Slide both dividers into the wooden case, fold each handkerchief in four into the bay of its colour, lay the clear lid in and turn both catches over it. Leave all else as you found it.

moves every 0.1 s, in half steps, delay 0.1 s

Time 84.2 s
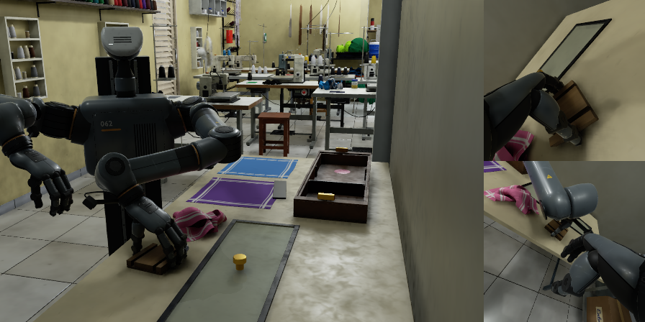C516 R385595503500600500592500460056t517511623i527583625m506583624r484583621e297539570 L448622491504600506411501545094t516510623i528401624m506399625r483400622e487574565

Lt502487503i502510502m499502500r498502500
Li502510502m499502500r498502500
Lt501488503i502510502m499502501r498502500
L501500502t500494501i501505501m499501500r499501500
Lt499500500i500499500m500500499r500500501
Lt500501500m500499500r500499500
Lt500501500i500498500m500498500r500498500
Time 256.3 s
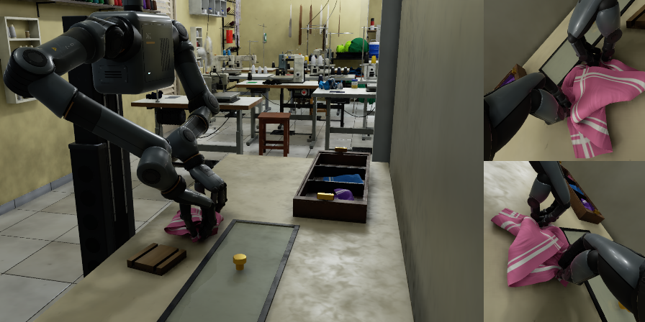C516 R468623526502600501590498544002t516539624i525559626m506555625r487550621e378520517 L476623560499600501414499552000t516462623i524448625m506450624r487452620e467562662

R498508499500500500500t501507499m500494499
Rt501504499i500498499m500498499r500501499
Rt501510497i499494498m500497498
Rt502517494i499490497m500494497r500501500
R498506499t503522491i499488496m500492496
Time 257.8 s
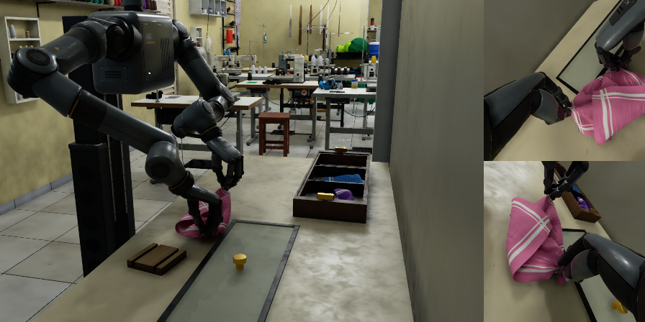C516 R473619523500600501591500542000t517542624i524556624m506554625r487549621e381520516 L491599566499600500418499557000t516461623i524448625m506450624r487452620e482556670

R513490496 L533448511502504499500
R510494497 L521468506
L509484503
L502494501499500498500
hold
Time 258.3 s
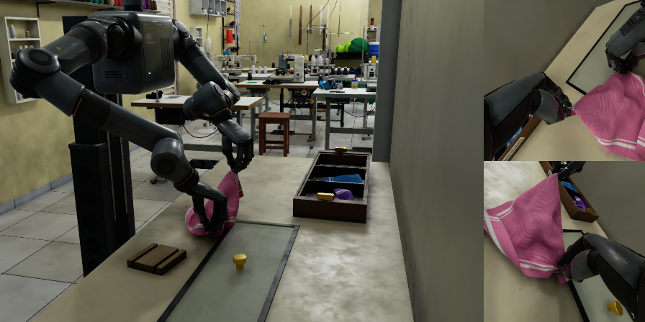C516 R476618522500600501591500541000t517542624i524556624m506554625r487549621e382520516 L496591568500600501419499559000t516461623i524448625m506450624r487452620e486553672

hold
hold
hold
hold
R513498515498502501500 L516508518
R526498532 L536514535
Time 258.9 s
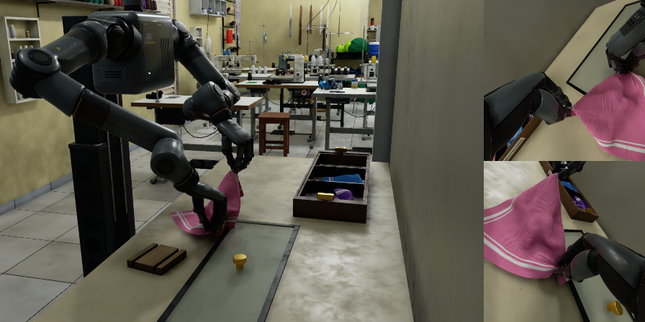C516 R476618523500600500591500541000t516542624i524556624m506554625r487549621e382521516 L497592570500600501419499559000t516461623i524448625m506450624r487452620e486553674

R539498547 L553520553498498501500
R546498555498502501500 L563524565
R549496560 L567526570501498502500e514494569
R549496560499502498500 L566526568500498500500e512490567
R549500560499502498500 L564530568500496500500e505490565
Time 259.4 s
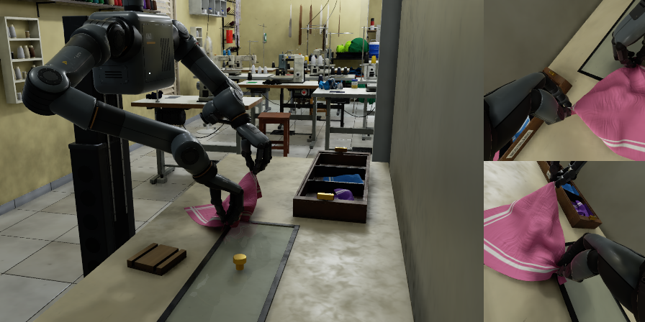C516 R489617538500600500592501540000t517542624i524556624m506554625r487549621e387533519 L514598586500600500418500557000t516461623i524448625m506450624r487452620e489553691

R551502560 L562534567e499490561
R553504557500502500500 L558542568e496492557
R553506557 L554548567e493494554
R553508557 L551550566e492494550
R551506554 L546548563e492494544
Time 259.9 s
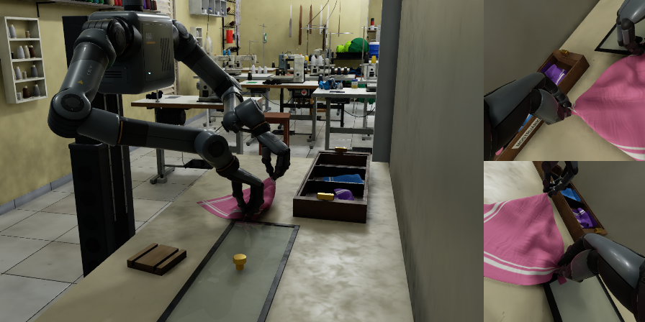C516 R503619555499600499592501539000t517542624i524556624m506554625r487549621e398548527 L529610605500600500417500556000t516461623i524448625m506450624r487452620e488551706

R539506540 L534538550e493494531
R525504528 L522526533
R512502513 L511512517
hold
L499500498
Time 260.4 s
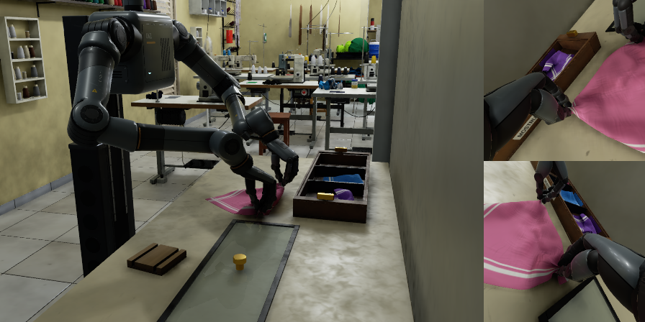C516 R510620561500600499592501539000t517542624i524556624m506554625r487549621e404552530 L535616613500600500417500556000t516461623i524448625m506450624r487452620e487550711

hold
L500500500
Lt503484494i499510496m500504498r500499501
Lt502494497i500501498m500497499r499492501
Lt501506500i501490500m500488501r499486501
Lt501511500i501486500m500487500r499484500
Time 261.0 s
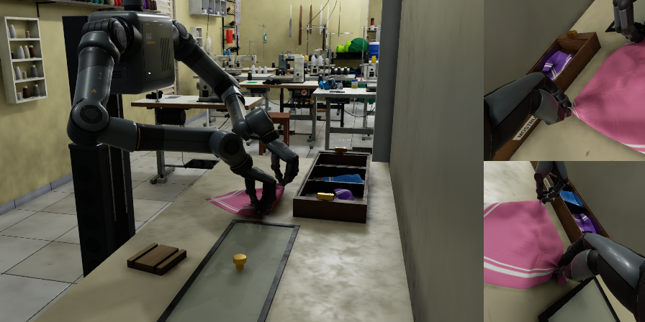C516 R510620561500600499592500539000t517542624i524556624m506554625r487549621e404552530 L535616613500600500417500556000t516461622i524445624m506446624r487445621e487550711

Lt500513501i501487500m500487501
L500500500498500501500t500508501i501493500m500493500
Lt500503500i500498500
hold
Li500501500
hold
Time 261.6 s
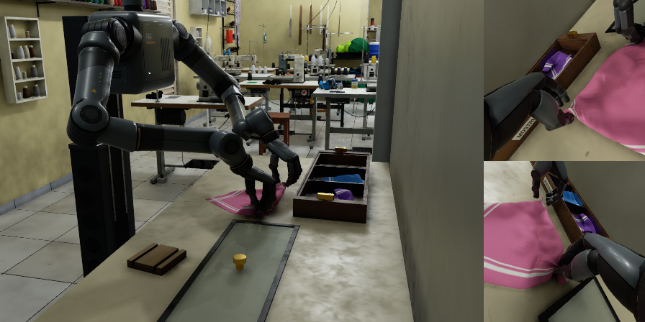C516 R510620561500600499592501539000t517542624i524556624m506554625r487549621e404552530 L535616613500600499417500556022t517473623i525434624m506434624r486434621e486550711

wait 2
L500488500
L500460500
R499500502 L489444497500498500500t500506500i501494500m500494500r499494500
L464448490502492499500t500511500i501488500m500489500r499489500
R497500503 L435466480500486500500r499489500
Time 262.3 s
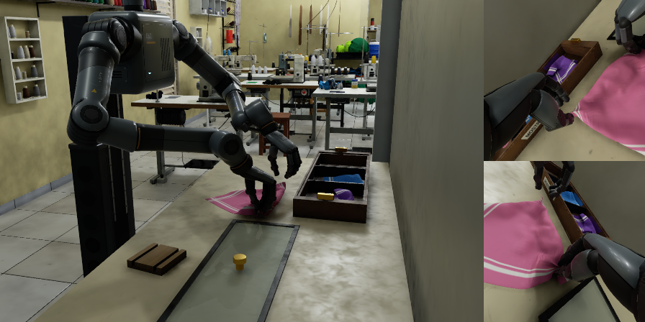C516 R510620561500600499592501539000t517542624i524556624m506554625r487549621e404552530 L531606612500600500416500554033t517478623i526428625m506428624r485429621e487548712

R497498503 L415488473500482500500e480530481
R495500504 L404504472500480500500e472536471
R495500504 L401508469500478500500e466542464
R497500505 L401508469500478500500e462542457
R497500505 L402508471500480500500e459540454
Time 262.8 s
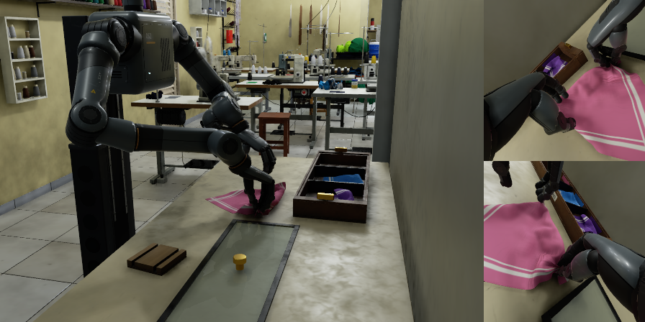C516 R509620562500600499592501539000t517542624i524556624m506554625r487549621e403552531 L506606604500600499407500537045t517484623i526422625m506423624r485422621e479559704

R497500505 L404510472500480500500e458538452
R495500504 L408512473500480500500e458534452
R497498503 L422520475500484500500
R499498502 L442534482500488500500
L464546490501492502500
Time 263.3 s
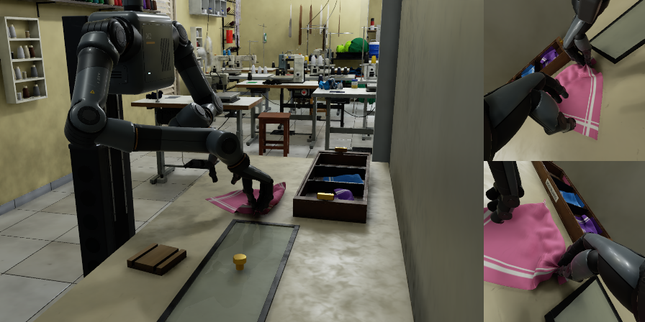C516 R508620563500600499592500539000t517542624i524556624m506554625r487549621e402553531 L484612598500600499402501520045t517484623i526422625m506423624r485422621e468567693

L484550496
L498542499
L500522500
hold
hold
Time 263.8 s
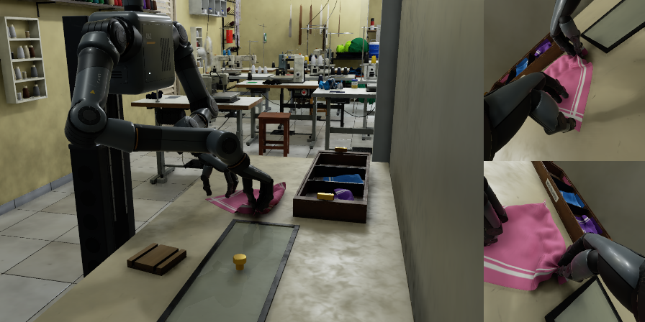C516 R508620563500600499592500539000t517542624i524556624m506554625r487549621e402553531 L482620597500600500402500519045t517484623i526422625m506423624r485422621e465568692

L501500502
L501502502
L501504502501500498500
L501506502
L500506500500500500500
L500508500
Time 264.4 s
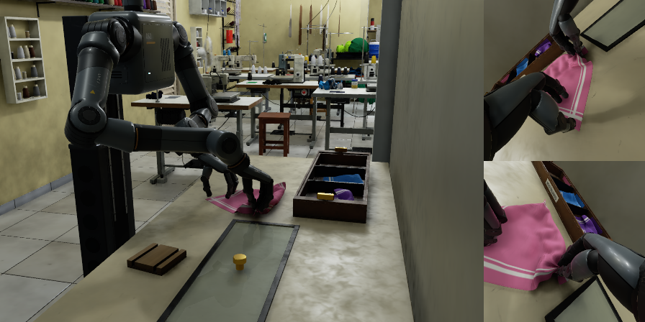C516 R508620563500600499592500539000t517542624i524556624m506554625r487549621e402553531 L482621597500600500402500519045t517484623i526422625m506423624r485422621e465568692

L500508500
L500506500
L500504500
L500506500
L500506500
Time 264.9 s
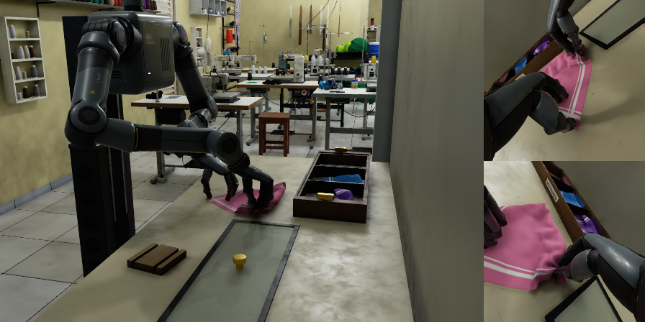C516 R508620563500600499592500539000t517542624i524556624m506554625r487549621e402553531 L482623597500600500402500519045t517484623i526422625m506423624r485422621e465568692

hold
hold
hold
L501506502t501501501
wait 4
Lt500495500i500505500m500505500r500505500
L498506501501500502500
Li500505500m500505500r500506500
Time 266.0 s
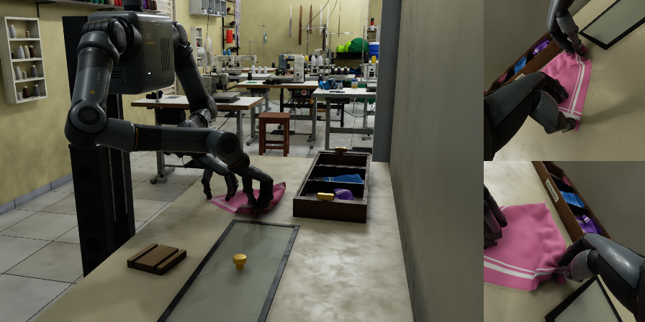C516 R508620564500600499592500539000t516542624i524556624m506554625r487549621e402553531 L482623597499600500402499519040t516482624i526426625m506426624r485425621e465568692

L501506502t501495500i500504500m500505500r501506500
Lt501495500i500504500m500505500r501506500
Lt501495500i500504500m500505500r501506500
L501508502502500499500t501494500i500504500m500505500r501506500
Lt500494499i500504500m500505500r501506500
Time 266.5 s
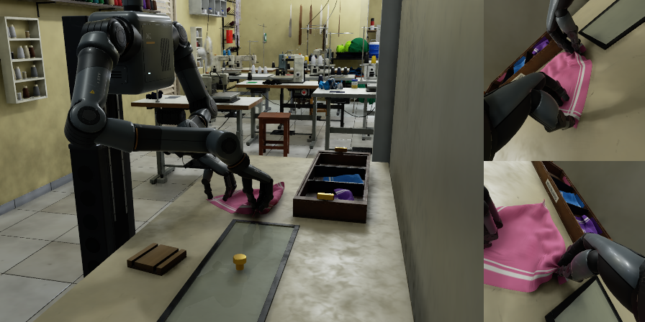C516 R508620564500600499592500539000t517542624i524556624m506554625r487549621e402553531 L482623597498600500402499519029t516478624i525432625m506434624r486436621e465568692

L502506501t500493499i500505500m500505500r501506500
Lt500493500i500505500m500505500r501506500
L499506502i500505500m500505500r501506499
L497506503501500502500t501496500i500505500m500505500r501506499
Lt501494500i500505500m500505500r501506500
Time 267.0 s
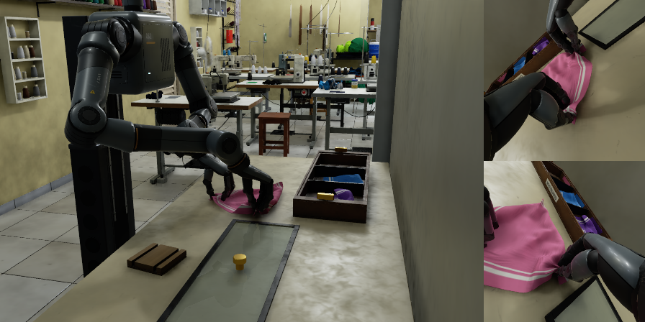C516 R508620563500600499592500539000t517542624i524556624m506554625r487549621e402553531 L482623597498600500402498519015t516471624i525438625m506441625r487444621e464568692

Lt500494500i500505500m500505500
Lt500494500i500505500m500505500r500505500
L501508504t500494500i499506500m500505500r500505500
Lt500493500i499506500m500505500
Lt500493500i499506500m500506500
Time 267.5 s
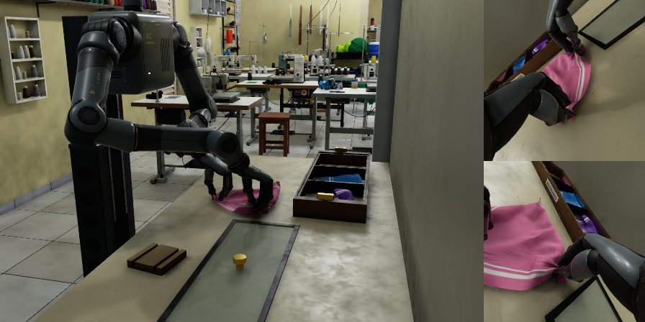C516 R508620563500600499592500539000t517542624i524556624m506554625r487549621e402553531 L482623597498600500402498519000t516464625i524446625m506449625r487452621e465568692

L501506502t500492499i499507499
Lt501493498i500504499m500503499
Lt502485495i499508497m500505497
Lt502478492i499511495m500507496
Lt503475491i499512495m500508496
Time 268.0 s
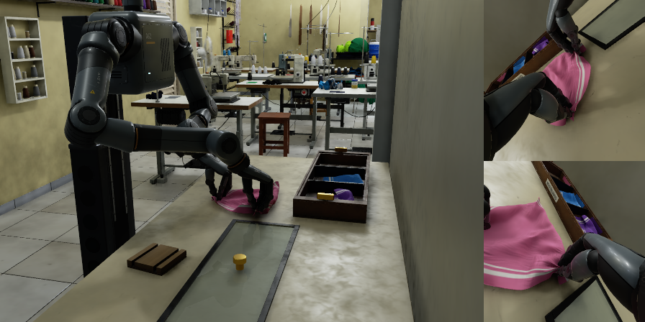C516 R508620563500600499592500539000t517542624i524556624m506554625r487549621e402553531 L482622597498600500402498519000t516464625i524450625m506451625r487452621e465568692

hold
hold
R502488506500506500500 L513494515502508499500
R506476513500512500500 L529478529502516499500
R509462522500518500500 L547458538500524500500
R511452528500522500500 L556446546500530500500
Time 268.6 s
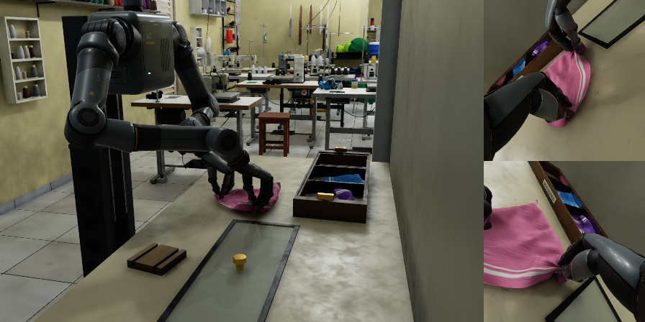C516 R509616565500600500594500533000t516542624i524556624m506554625r487549621e402555533 L486619601498600501404498528000t516462625i524448625m506451625r487452621e469565700

R511448530500524500500e503526530 L559442551499534498500e553448578
R511448530500524500500 L561440551500534500500
R511450530500522500500 L561440551500534500500
R514448531500522500500 L563442550500534500500
R519448536500520500500 L564444552500530500500
